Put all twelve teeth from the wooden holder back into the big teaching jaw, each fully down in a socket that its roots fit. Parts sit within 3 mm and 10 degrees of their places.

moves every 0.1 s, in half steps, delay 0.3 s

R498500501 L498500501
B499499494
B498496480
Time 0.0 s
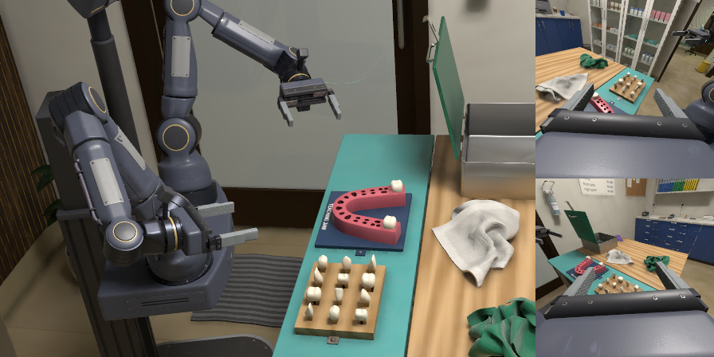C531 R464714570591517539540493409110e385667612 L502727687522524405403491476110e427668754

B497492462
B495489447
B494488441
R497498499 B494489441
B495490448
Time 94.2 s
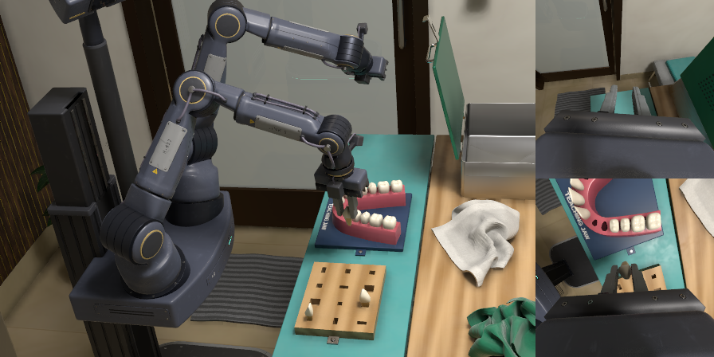C531 R515766642506599515591500458023e439685654 L548739763535564568589500454027e455669720

R502498525502462499500
R501498528502462499500
R502498527500462500500
R502500525500462500500
R502500525500462500500e513518510
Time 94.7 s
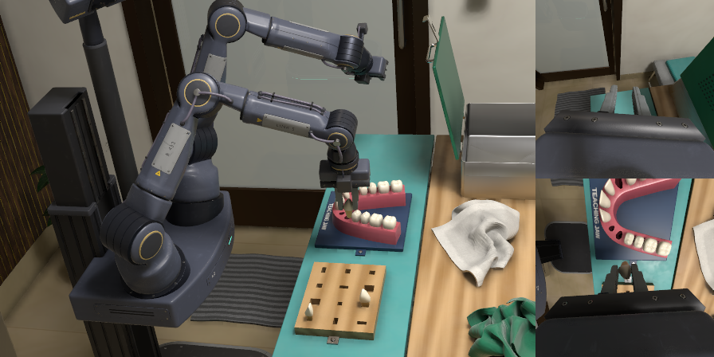C531 R516766649502598518599500489023e441685653 L548739763535564568589500454027e455669720

R500498526500462500500e511520517
R501498528500462500500
R502498527499462498500
R502500525499462498500
R502498525499462498500
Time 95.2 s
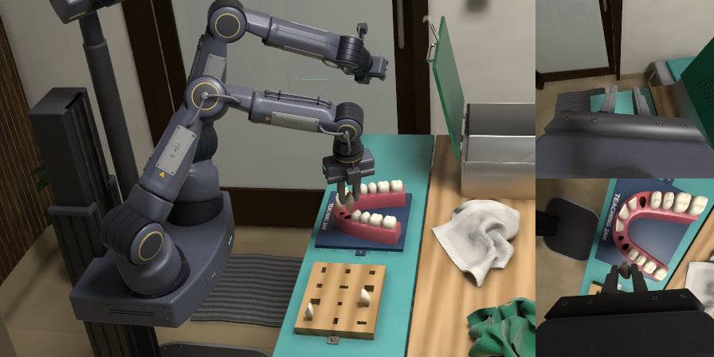C531 R517766656495599516597500525023e444689654 L548739763535564568589500454027e455669720

R502498525497462499500
R502498525497462499500
R502498527497462499500
R502498525499462498500
R502500525498462496500e505522517
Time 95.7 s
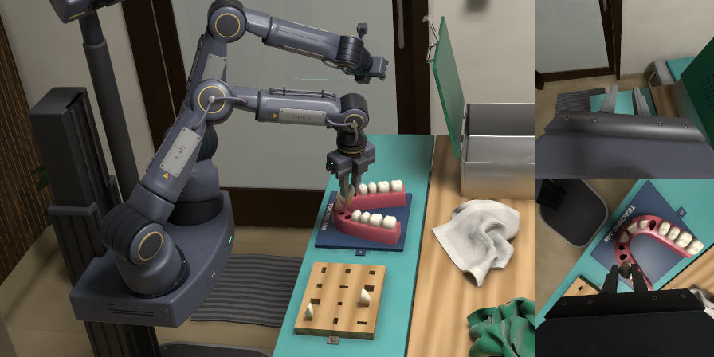C531 R518766665491599512580500561023e447693656 L548739763535564568589500454027e455669720

R502498525498462496500e502522521
R501498528498462496500e504518516
R502498525498464496500e505512507
R502502525498462494500e505512507
R502502525498462494500e503510507
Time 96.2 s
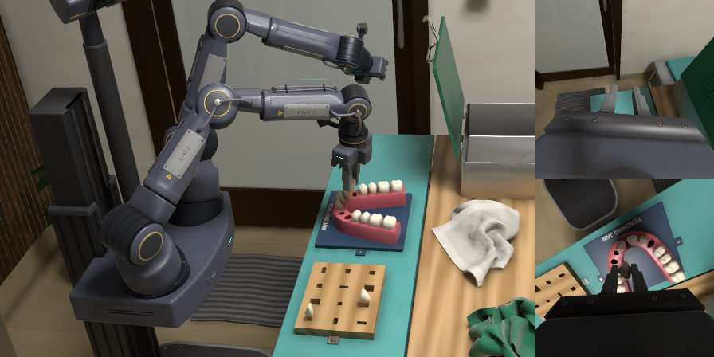C531 R519766671490599507556500583023e448697659 L548739763535565568589500454027e455669720

R502500527498462494500
R502500525500462494500
R502504525500462496500
R502506525500462496500
R503506523500462494500
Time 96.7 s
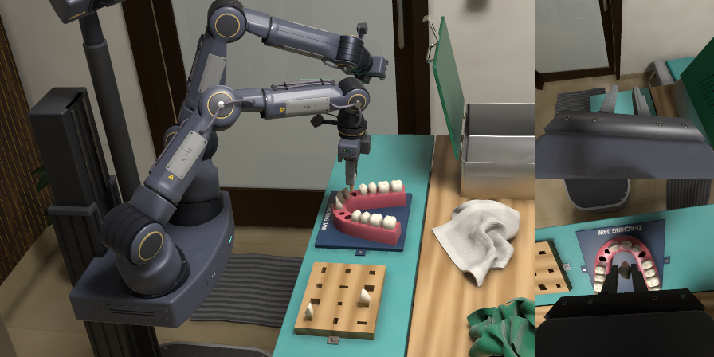C531 R521766679493600501524500597023e448699662 L548739763535564568589500454027e455669720

R501506523500462494500
R500508522501466493500
R501512517502470495500e496514517
R502518514501478497500
R498522512499488498500
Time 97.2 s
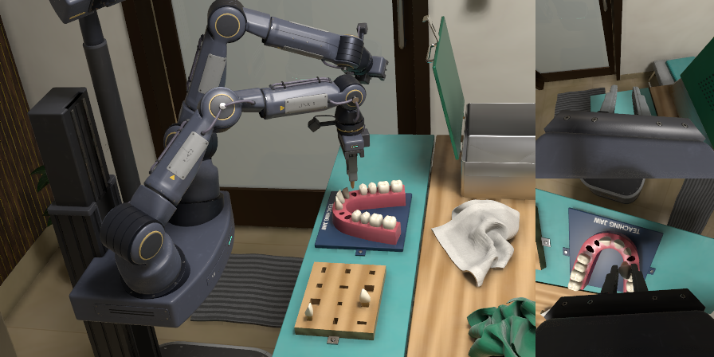C531 R521768685498600499489500599023e448701664 L548739763535564568589500454027e455669720

R498518505
R498514501
hold
hold
R497498499
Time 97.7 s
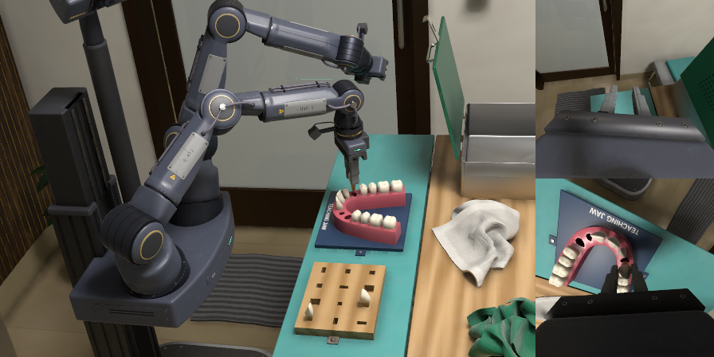C531 R522773689500600499475501597023e447704667 L548739763535564568589500454027e455669720

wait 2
R497506499503498501500
R497516497503496501500
R497524497
R497528499
R497528499
R497524499
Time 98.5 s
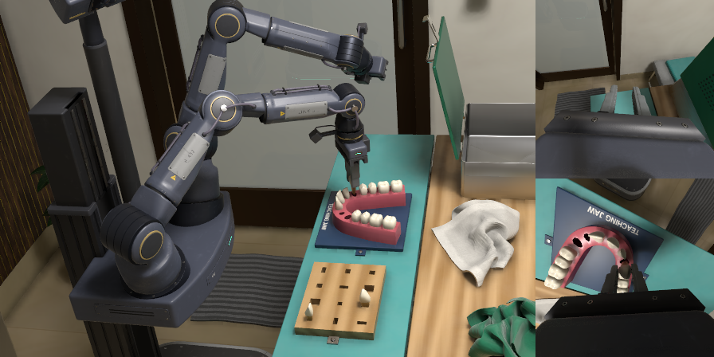C531 R522776689499600501474499597023e448705667 L548739763535564568589500454027e455669720

R497516499
R497510499502500499510
R497504499502500499508
hold
hold
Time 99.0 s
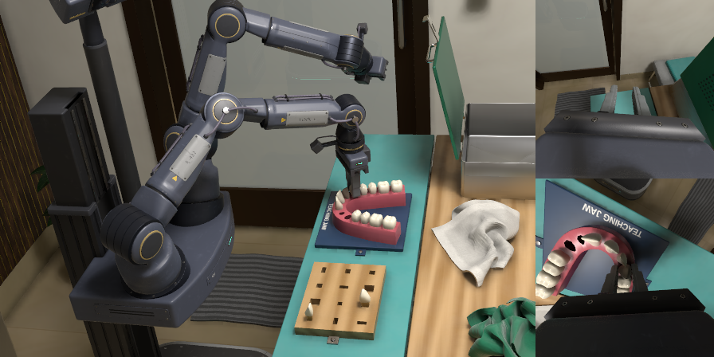C531 R522782688499600501474499597023e448707669 L548739763535564568589500454027e455669720

hold
hold
hold
hold
R497496499
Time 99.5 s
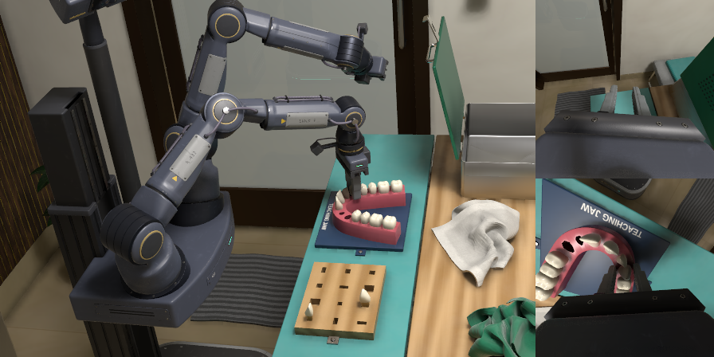C531 R522783689499600501474499597031e448707669 L548739763535564568589500454027e455669720

hold
hold
hold
R497484499
R497468497
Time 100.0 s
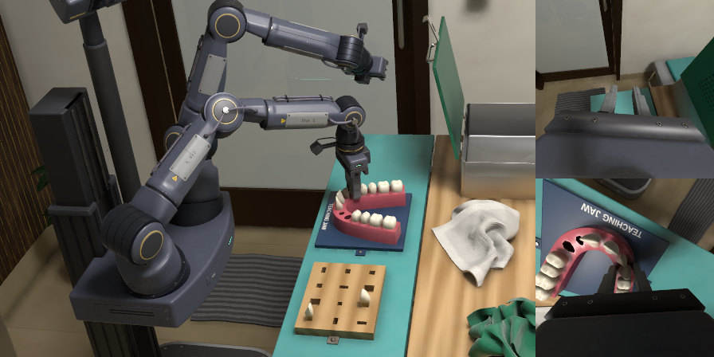C531 R522783689499600501474499597031e448707669 L548739763535564568589500454027e455669720

R495448489499494503500
R489436474497488508500
R480444441495480513500
R471462413493474516503
R465478398492472518500e499462466
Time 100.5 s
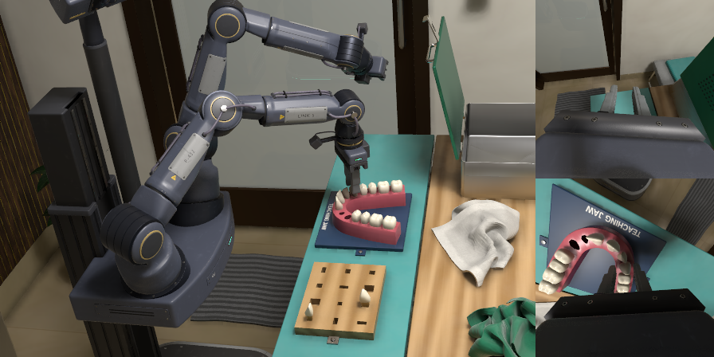C531 R522777688499600501472499596031e447705668 L548739763535564568589500454027e455669720

R463490394491472519500e499474477
R463496394490472517500e495486489
R463498394490472517500
R463498394487472516500
R462498392486472514500
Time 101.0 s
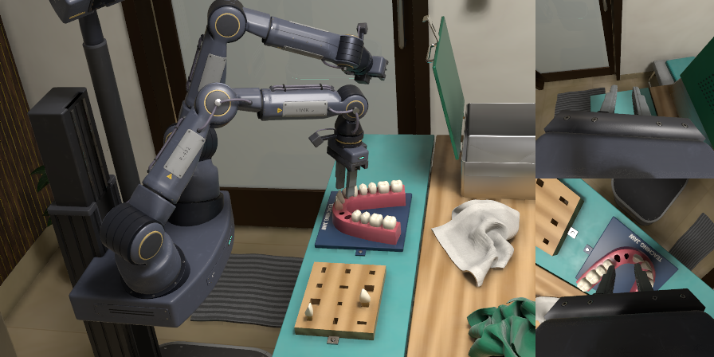C531 R515768666485599493452499587034e447696660 L548738763535564568589500454027e455669719

R462498392486470514500
R462498392486470514500
R463498390484472513500
R465498393483472511500
R464498391483472511500
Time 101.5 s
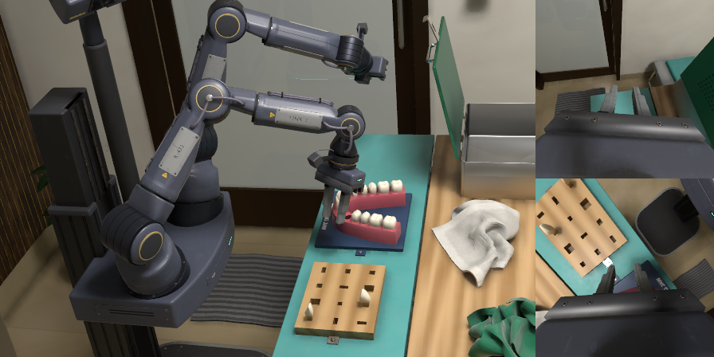C531 R505768638475594477430499572034e445691657 L548739763535564568589500454027e455669720

R465498393482472509500e490482487
R464500391482470509500
R463502394481470508500
R466510395481472506500
R468522401481472506500
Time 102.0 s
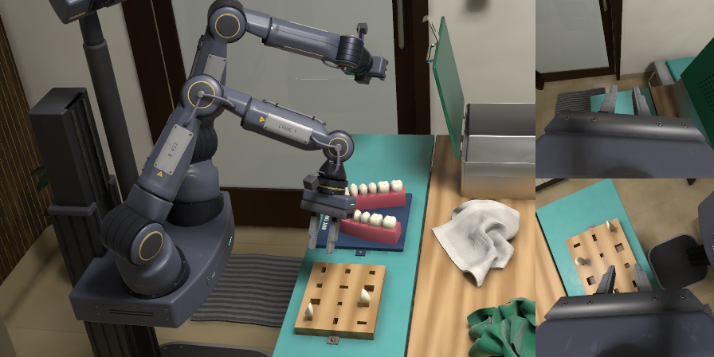C531 R496768609474586457414499552034e442687653 L548739763535564568589500454027e455669720

R477544427484476504500
R484560455488482503500
R492560480492490501500
R498548494
R497530499
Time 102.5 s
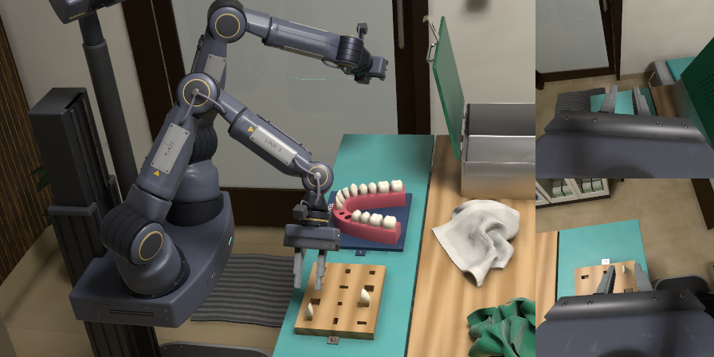C531 R488773583481576438404500528034e442686652 L548739763535564568589500454027e455669720

R497516499
hold
hold
hold
hold
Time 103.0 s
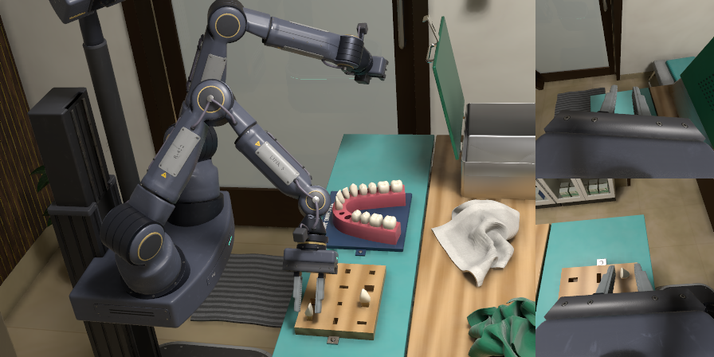C531 R487784581484574435403500524034e447692655 L548739763535564568589500454027e455669720

hold
R500500500
R500500500500500500480
hold
hold
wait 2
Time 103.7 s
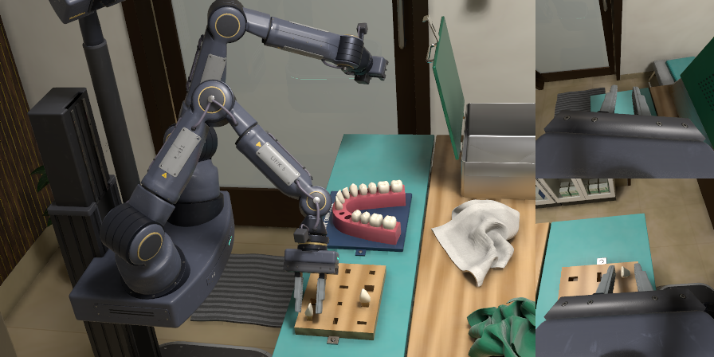C531 R487784581484574435403500524034e447692655 L548739763535564568589500454027e455669720

hold
R497496499
R497484499502500499496
R497470499502502499500
R497454499502506499500
R498444501504510498500
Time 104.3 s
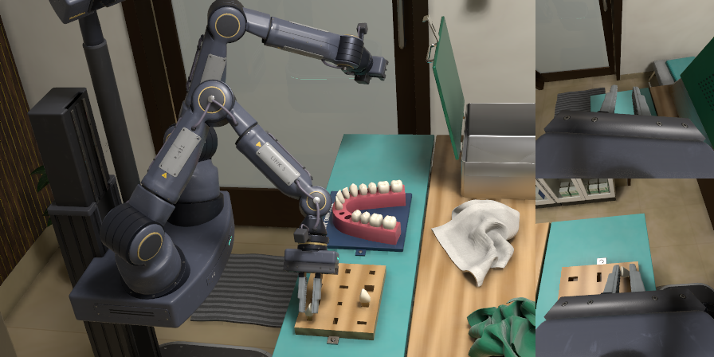C531 R487784581484574435403500524017e447692655 L548739763535564568589500454027e455669720

R501448508507520497500
R502456516511530495500
R505466524513536495500
R507472534515536494500
R508480540514536492500
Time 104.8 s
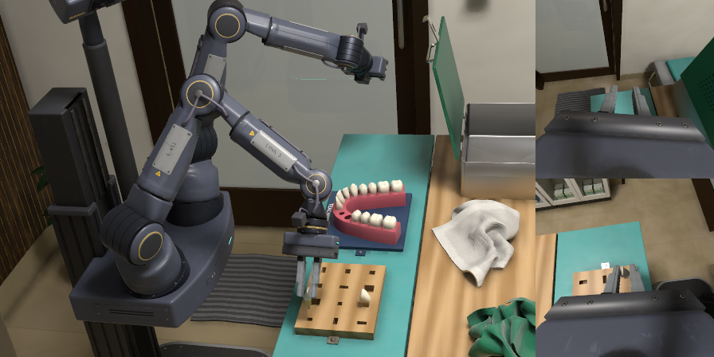C531 R488773582480577439405500532016e443686651 L548739763535564568589500454027e455669720

R509486542511534491500
R509490544510534492500
R510494546510536492500
R511498547510536492500
R510500546508536493500
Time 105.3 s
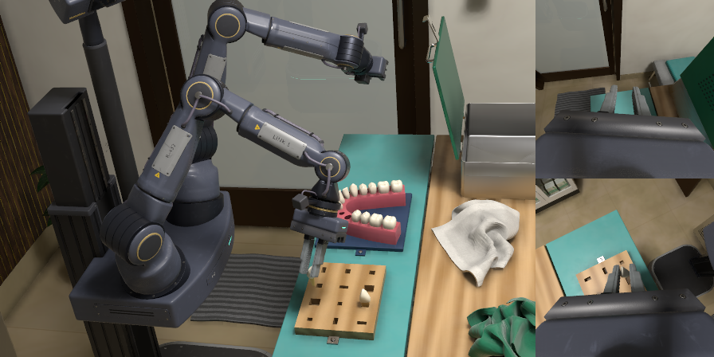C531 R490766592467585459422500563016e445685647 L548739763535564568589500454027e455669720

R511500547507536491500
R511500547505538491500
R511498547503538492500
R513498547504536494500
R511500547504536494500
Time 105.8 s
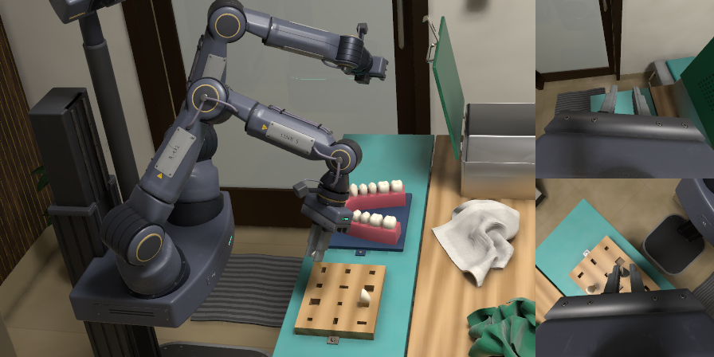C531 R493765604463590476445500583016e447687647 L548739763535564568589500454027e455669720

R512500549502538495500
R512498549501538497500
R511498547499536498500
R510500546500538500500
R511500547501538502500
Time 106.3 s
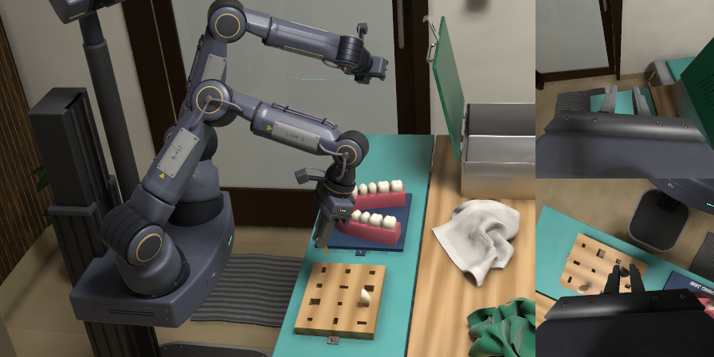C531 R497765617463592491477500597016e448690650 L548739763535564568589500454027e455669720

R513500547502536504500
R511498547502536504500
R511498547502538504500
R511500547502538506500
R510500546503536507500
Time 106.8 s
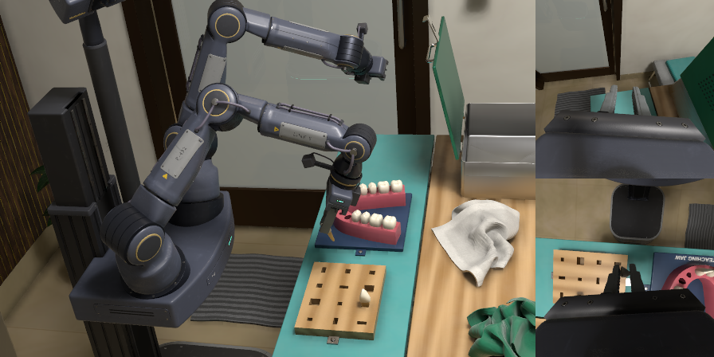C531 R501765631461592504512501599016e451694652 L548739763535564568589500454027e455669720

R510498546506536508500
R510498546506536508500e514506488
R513498547506536510500e513506488
R513498547508536510500e510508494
R510500546508536510500
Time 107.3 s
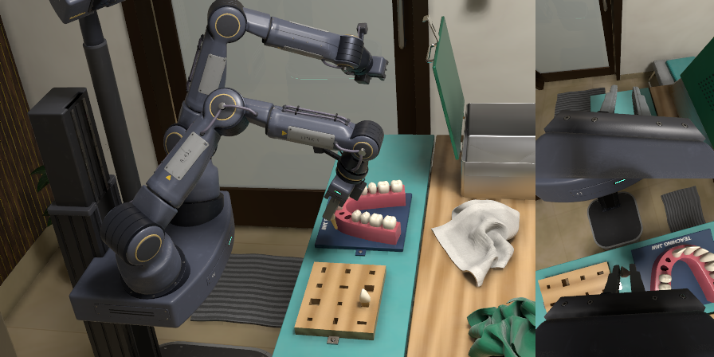C531 R504765644459589520544500590016e454698653 L548739763535564568589500454027e455669720

R510500546510536509500
R510500546510536509500
R509502544512534508500
R511506543512534508500
R510508539511532506500
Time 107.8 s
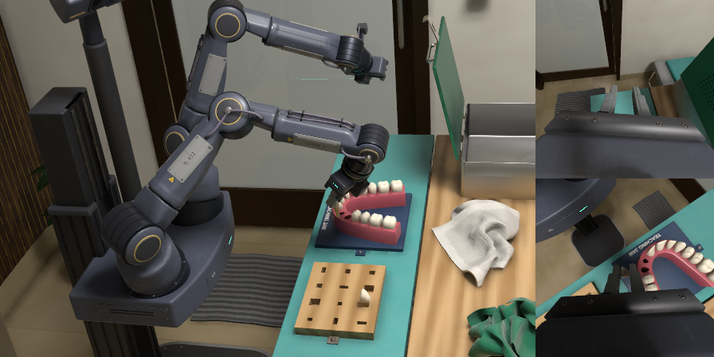C531 R508766658462583541574501567016e456699651 L548739763535564568589500454027e455669720

R507512534510528504500
R504516526508520503500
R504522520505512502500
R502520510
R498512501
